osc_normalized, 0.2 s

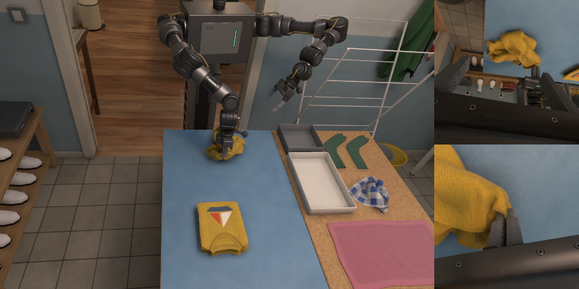R 611 -92 876, 10 0 -99, 98 -18 10, 3. L 470 179 1045, 0 -57 -82, 99 -14 10, 110. Base. Camera 1533 -527 1889, -67 29 -68, 29 95 11

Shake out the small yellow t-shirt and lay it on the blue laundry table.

[0.082, -0.015, -0.090, 0.001, -0.032, 0.001, 1.00, 0.000, 0.000, 0.000, 0.000, 0.000, 0.000, -1.00, 0.000, 0.000, 0.000]
